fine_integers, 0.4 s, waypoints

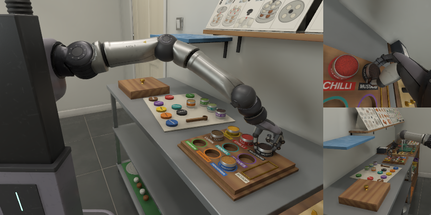R -47 -759 45, 0 -1 -100, -6 -100 1, 40, tips 12 12 105, 20 65 105, 5 65 106, -8 36 47. Base. Camera -619 -427 416, 92 1 -38, 1 -100 0
-4741,-75895,4488,31273,-912,40,4007,1214,1242,10458,2028,6477,10548,486,6541,10553,-835,3613,4738,0,0,0

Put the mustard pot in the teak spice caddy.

-4720,-75913,4558,31276,-918,43,4248,1247,1050,10450,2060,6692,10541,486,6761,10563,-831,3532,4772,2,1,1
